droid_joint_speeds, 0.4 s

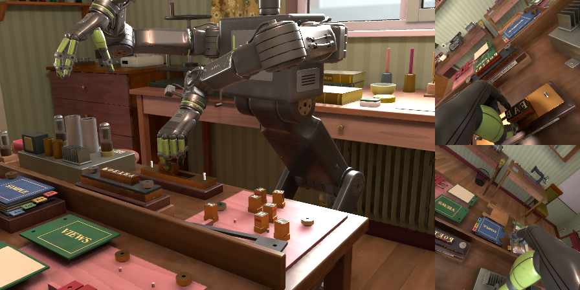R joints 93 28 -65 92 -120 98 -124, 562 -105 289, 0 0 -100, 100 0 0, 96, tips 15 -12 123, 21 106 124, 4 106 125, -13 107 122, -28 104 102. L joints 92 20 -110 119 47 -87 115, 428 37 52, 1 1 -100, -99 -16 -1, 15, tips 15 -26 124, 15 -68 125, 6 -43 73, -10 -41 65, -21 -39 59. Torso joints 378. Base. Camera 1055 902 375, -65 -72 -25, -74 67 -3

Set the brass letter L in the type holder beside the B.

[-0.01, 0.00, 0.00, 0.01, 0.00, 0.00, 0.00, 0.00, 0.000, 0.000, 0.000, 0.000, 0.000, 0.000, 0.000, 0.000, 0.000, 0.000, 0.000, 0.000, 0.000, 0.000, 0.000, 0.17, 0.23, 0.04, 0.14, 0.16, -0.04, -0.02, 0.85, 0.000, 0.000, 0.000, 0.000, 0.000, 0.000, 0.000, 0.000, 0.000, 0.000, 0.003, 0.002, 0.000, 0.000, 0.000, 0.004, 0.000, 0.000, 0.000]
